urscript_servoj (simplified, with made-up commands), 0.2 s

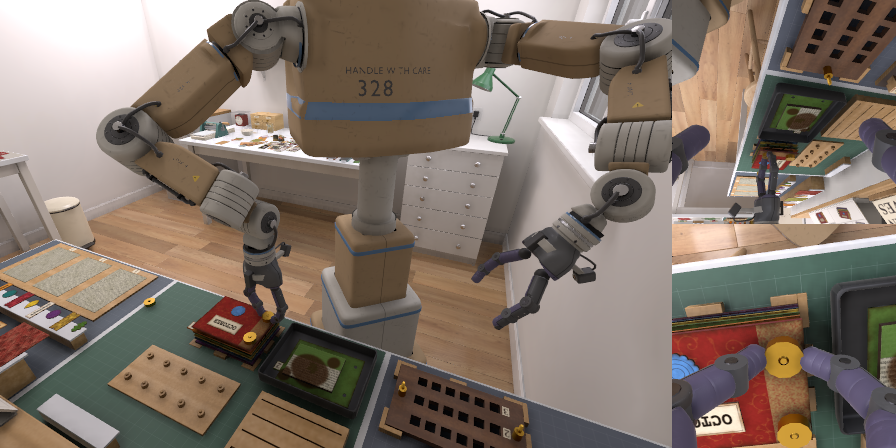R joints 25 55 -64 113 -70 -42 90, 207 -329 61, 0 1 -100, 76 65 0, 19, tips 0 -18 145, 0 17 146. L joints 88 9 -127 67 -27 37 -38, 413 35 196, -21 -53 -82, 93 -37 0, 95, tips 0 56 146, 0 -55 147. Torso joints 670. Base. Camera 735 -343 560, -84 26 -48, 29 96 1
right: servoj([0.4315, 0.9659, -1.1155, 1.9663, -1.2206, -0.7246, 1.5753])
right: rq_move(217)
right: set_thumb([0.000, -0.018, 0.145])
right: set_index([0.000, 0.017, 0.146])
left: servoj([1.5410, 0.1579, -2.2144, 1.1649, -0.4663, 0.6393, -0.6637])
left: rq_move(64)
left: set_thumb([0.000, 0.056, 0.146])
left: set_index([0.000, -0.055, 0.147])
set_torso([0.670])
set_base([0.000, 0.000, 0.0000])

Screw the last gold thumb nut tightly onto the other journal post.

right: servoj([0.4268, 0.9671, -1.1112, 1.9651, -1.2181, -0.7242, 1.6038])
right: rq_move(248)
right: set_thumb([0.000, 0.000, 0.137])
right: set_index([0.000, -0.009, 0.134])
left: rq_move(63)
left: set_index([0.000, -0.056, 0.147])
set_base([0.000, 0.000, -0.0002])
